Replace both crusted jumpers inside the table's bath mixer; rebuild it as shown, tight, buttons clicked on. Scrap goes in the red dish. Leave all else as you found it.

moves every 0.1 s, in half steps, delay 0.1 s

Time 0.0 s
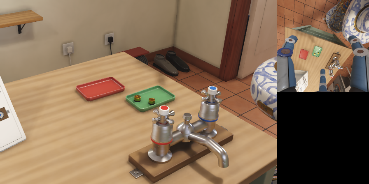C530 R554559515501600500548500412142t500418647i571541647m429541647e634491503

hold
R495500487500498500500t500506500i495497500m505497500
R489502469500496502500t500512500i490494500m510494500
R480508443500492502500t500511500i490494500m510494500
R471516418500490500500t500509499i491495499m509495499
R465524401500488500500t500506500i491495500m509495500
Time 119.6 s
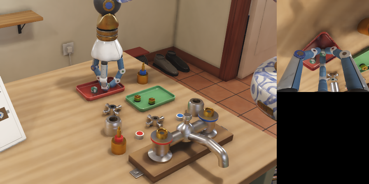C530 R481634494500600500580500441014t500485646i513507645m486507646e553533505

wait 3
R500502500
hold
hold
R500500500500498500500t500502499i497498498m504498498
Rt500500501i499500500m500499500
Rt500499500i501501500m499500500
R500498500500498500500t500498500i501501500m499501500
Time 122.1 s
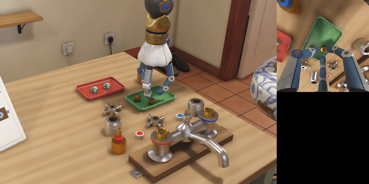C530 R515627475500600500563500422025t500480646i518510646m482510646e572510495

hold
R500500498
hold
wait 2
R502510500500502500500
R504522500
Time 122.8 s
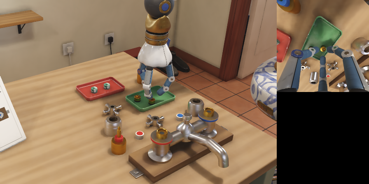C530 R515628475500600500562500422025t500480646i518510646m482510646e571510495

R502524500
R502518500
R502512504
R503506508
R503504510
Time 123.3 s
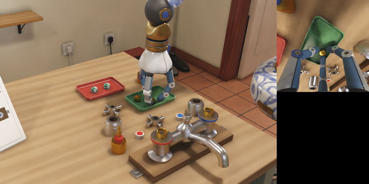C530 R516632476500600500562500422025t500480646i518510646m482510646e569512495

R503504508
R501506506
R500506502
R498504496
R499504494t500502500i498499500m502499500
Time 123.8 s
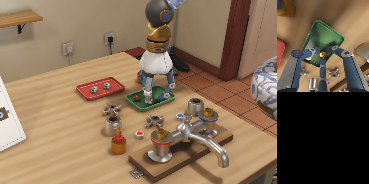C530 R516633477500600500562500422025t500480646i518510646m482510646e569512495

R499504494t500504500i496498500m504498500
R498502496
Rt500504500i496499500m504498500
Rt500504500i496499500m504498500
Rt500499500i496498500m504498500
R500504500500498500500t500501499i497499499m502498499
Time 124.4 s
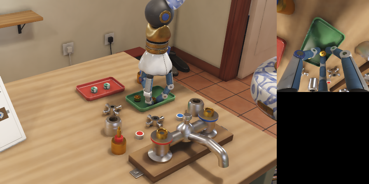C530 R516633476500600500562500422016t500484647i514508647m486508647e569512495

R500504500t500505497i494497496m506496496
Rt500509496i490495494m510495494
hold
hold
R500486498
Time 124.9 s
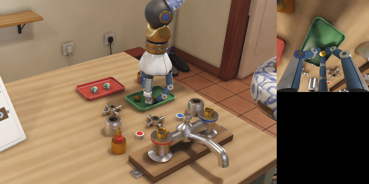C530 R515634476500600500563500422014t500485646i513507646m487507646e569512495

R501468490500498500500m509495495
R502456462500496500500
R504454432500494500500
R502456412500492500500
R501456403500488500500
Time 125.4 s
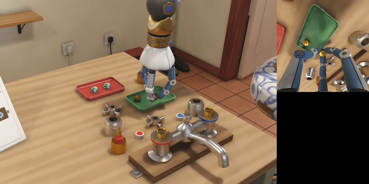C530 R516624463500600500566500425014t500485646i513507646m487507646e573509490

R503460400498486500500
R504462398498488500500
R504464398500488500500
R504464396500488500500
R504468396500488500500
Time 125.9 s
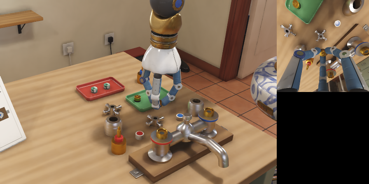C530 R517614437500600500574500433014t500485646i513507646m487507646e573511480

R504472398498488500500
R503478402498488500500
R504488416500488500500
R502502444500492500500
R500512468
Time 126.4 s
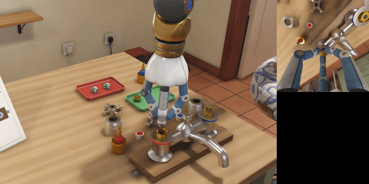C530 R518610414500600501580500441014t500485646i513507646m487507646e570518469

R499512488
R500506496
hold
hold
R500500500
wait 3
